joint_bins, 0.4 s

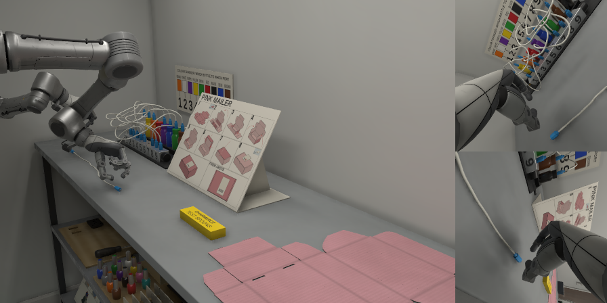R joints 87 24 -108 110 -131 104 -81, 481 -135 890, 0 -64 -77, 100 0 0, 10, tips 17 32 122, 18 70 124, 6 47 80, -11 43 71. L joints 20 52 -45 137 1 -101 50, 515 312 964, 10 41 -91, -99 2 -10, 11, tips 17 -32 122, 18 -70 124, 7 -47 80, -11 -43 72. Torso joints 787. Base. Camera 23 -1445 1361, 53 80 -28, 83 -55 -1

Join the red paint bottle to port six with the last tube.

130 127 126 127 130 126 129 25 128 128 128 128 128 128 128 128 128 128 128 128 112 137 104 104 97 131 120 25 128 128 128 128 128 128 128 128 128 128 128 128 128 128 128 128
